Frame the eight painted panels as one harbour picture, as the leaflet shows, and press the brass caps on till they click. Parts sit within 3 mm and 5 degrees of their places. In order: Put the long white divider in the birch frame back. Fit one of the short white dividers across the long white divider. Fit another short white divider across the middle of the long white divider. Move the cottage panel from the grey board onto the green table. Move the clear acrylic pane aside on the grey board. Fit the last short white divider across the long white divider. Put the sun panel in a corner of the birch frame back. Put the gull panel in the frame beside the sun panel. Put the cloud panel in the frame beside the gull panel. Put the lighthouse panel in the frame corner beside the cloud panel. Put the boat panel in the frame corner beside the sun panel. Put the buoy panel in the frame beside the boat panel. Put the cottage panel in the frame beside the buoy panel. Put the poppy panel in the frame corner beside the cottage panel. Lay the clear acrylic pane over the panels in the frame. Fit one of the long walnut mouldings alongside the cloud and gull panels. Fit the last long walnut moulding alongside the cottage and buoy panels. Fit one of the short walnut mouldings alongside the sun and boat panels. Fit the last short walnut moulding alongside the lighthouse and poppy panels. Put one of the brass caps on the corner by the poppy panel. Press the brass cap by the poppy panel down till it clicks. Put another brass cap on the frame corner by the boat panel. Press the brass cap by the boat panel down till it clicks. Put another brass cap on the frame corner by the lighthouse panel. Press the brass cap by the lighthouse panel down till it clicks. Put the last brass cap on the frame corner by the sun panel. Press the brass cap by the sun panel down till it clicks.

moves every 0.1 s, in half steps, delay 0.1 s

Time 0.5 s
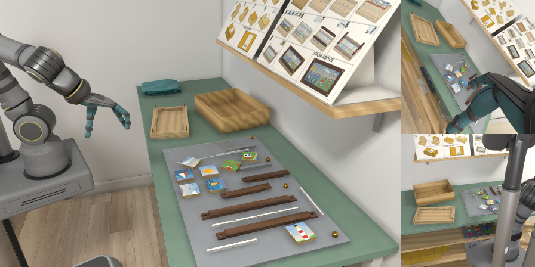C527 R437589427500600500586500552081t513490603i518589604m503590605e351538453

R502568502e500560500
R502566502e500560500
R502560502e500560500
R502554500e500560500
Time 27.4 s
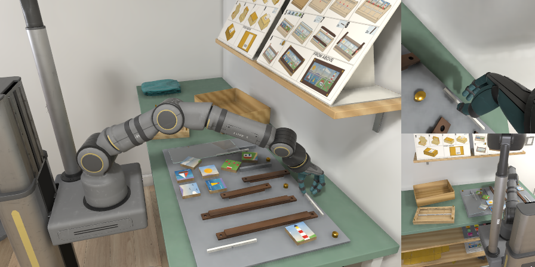C527 R577649436500600500598500521016t513525604i517553606m504554606e477587442

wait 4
R498498500
hold
hold
R500500500
hold
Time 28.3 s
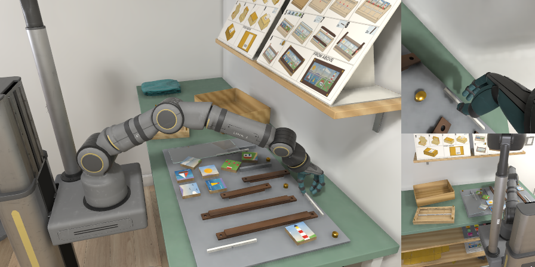C527 R577649436500600500598500521016t513525604i517553606m504554606e477587442

hold
R500502500
R500504500
R500508500
R500510498
R500512498
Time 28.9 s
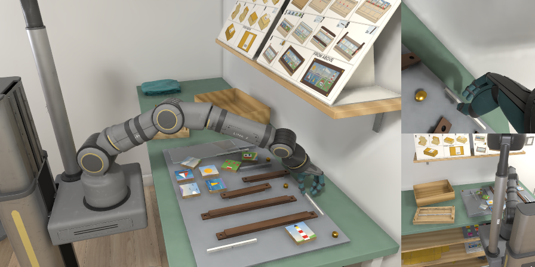C527 R577650436500600500598500521016t513525604i517553606m504554606e477587442

R500512498498500502500
R500512498
R500512500
R500512500500500500500
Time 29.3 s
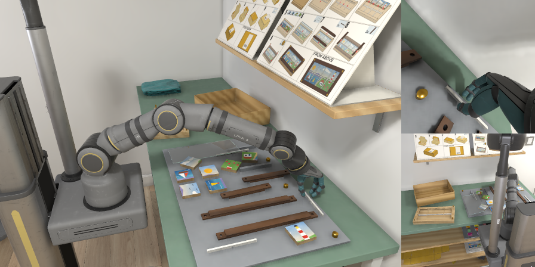C527 R577652436500600500598501521016t513525604i517553606m504554606e477588442

R500512500
R500512500
R500510500
R500508500
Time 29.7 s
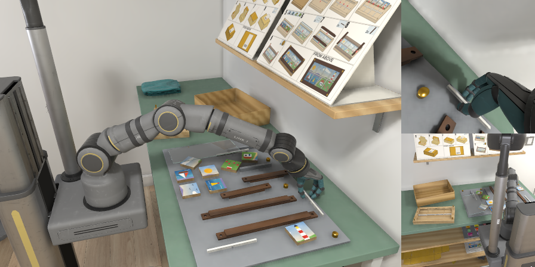C527 R577653436500600500598500521016t513525604i517553606m504553606e478588442

R500500500m500501500
hold
Rt499500500
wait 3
Rt500502500i500496500m500497500
R500500498t500504500i500494500m500495500
Rt500505500i500494500m500495500
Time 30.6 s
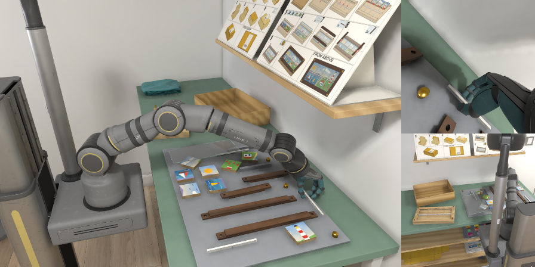C527 R577653436500600500598500521015t513525604i517553606m504553605e478588442

Rt500504500i500499499m500495500
Rt500504500m500495500
Rt500504500m500495500
Rt500505500m500495500
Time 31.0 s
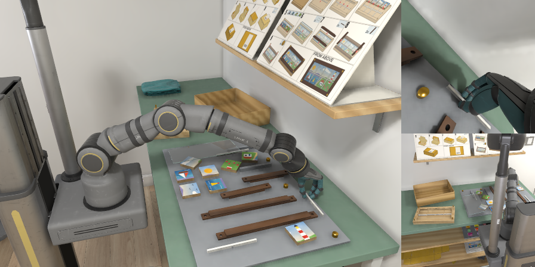C527 R577653436500600500598500521007t513530604i518552606m504547605e478588442

R500500500t500502500m500499500
Rt500504498i500497499m500498498
Rt500507497i500495499m500497498
hold
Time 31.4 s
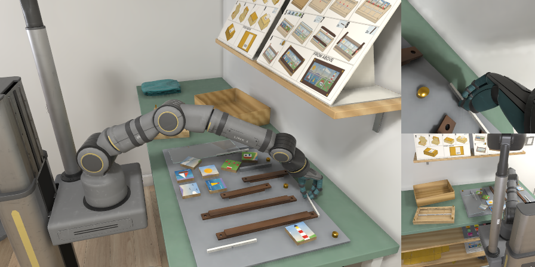C527 R577653436500600500598500521004t513531605i518550605m504545606e478588442

Ri500497499
Rm500496498
hold
hold
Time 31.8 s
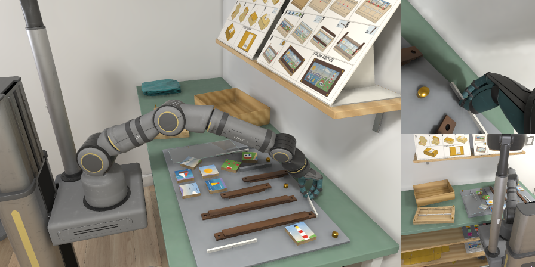C527 R577653436500600500598500521001t513533604i518548605m503545605e478588442

R500486500
R500470500
R498440502
R492420510500498500500
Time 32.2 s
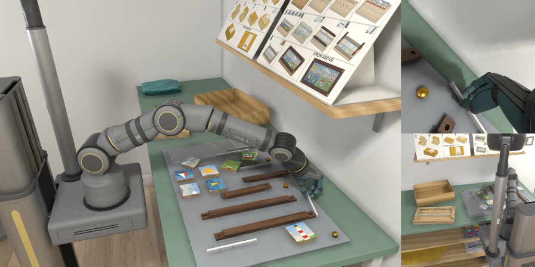C527 R577652436500600500598500521001t513533604i518548604m503545605e478588442

R468418538500490500500
R443432571500478500500
R415456604500468498500
R397476630500460498500
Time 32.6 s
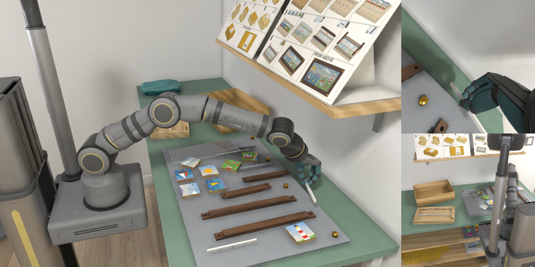C527 R574641440500600500597500525001t513533604i518548604m503545605e474581444

R385490644500456498500
R380498651498454498500
R376500651498454500500
R376500651498454500500
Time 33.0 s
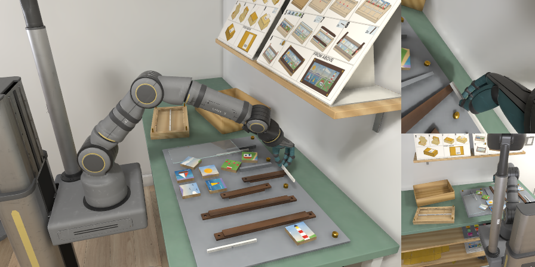C527 R559638460502600499590499544001t513533604i518548604m503545605e462568448

R376500651500454500500
R378500651500454500500
R378500651500454498500
R378500651500454498500
